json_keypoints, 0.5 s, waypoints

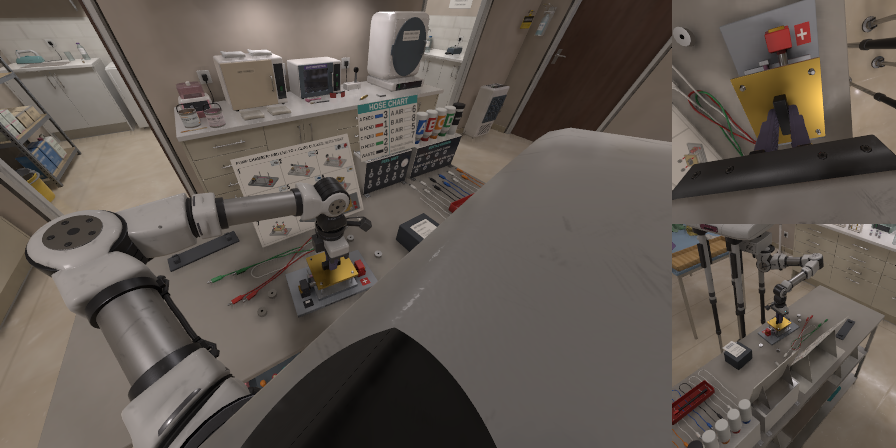R 510 -300 98, 1 0 -100, -94 34 -1, 16. Base. Camera 230 -56 601, 53 -49 -69, -68 -73 0
{"arm": {"points": [509.1, -300.6, 217.5, 526.6, -306.4, 97.6, 493.2, -294.2, 97.4]}, "base": [0.0, 0.0, 0.000]}

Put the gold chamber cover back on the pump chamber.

{"arm": {"points": [508.0, -298.6, 211.5, 522.1, -304.1, 91.6, 494.8, -293.9, 91.5]}, "base": [-0.1, -0.1, 0.000]}
